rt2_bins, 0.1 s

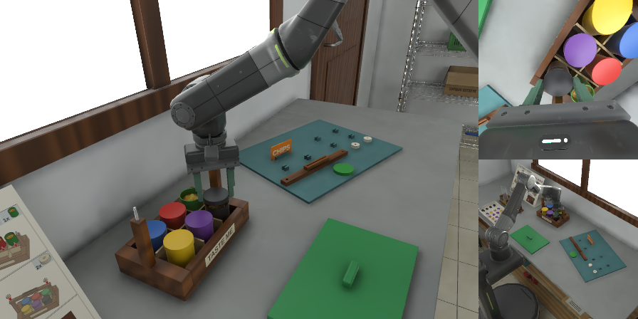R 698 99 108, 0 0 -100, 71 70 0, 58. Base. Camera 299 574 526, 50 -72 -48, -84 -54 -5

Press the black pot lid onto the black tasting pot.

0 127 129 126 120 121 128 142 128 128 128
